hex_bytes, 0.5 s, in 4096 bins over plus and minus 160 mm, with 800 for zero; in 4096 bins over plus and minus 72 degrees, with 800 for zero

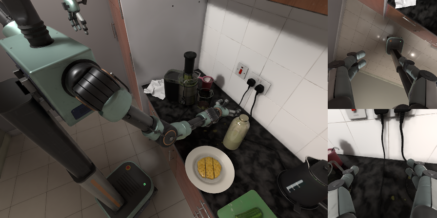R 386 732 693, 71 35 62, 64 5 -76, 110, tips 0 -64 146, 12 63 147, -12 63 147. L -460 309 899, 0 100 0, 75 0 -66, 76, tips 0 47 145, 12 -46 147, -12 -46 147. Camera 1770, -3 73 68, 100 4 0

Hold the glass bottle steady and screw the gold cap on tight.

7347957A67CC85681820680080080080080080080080080080480280080080080064C800800800800800800800800800
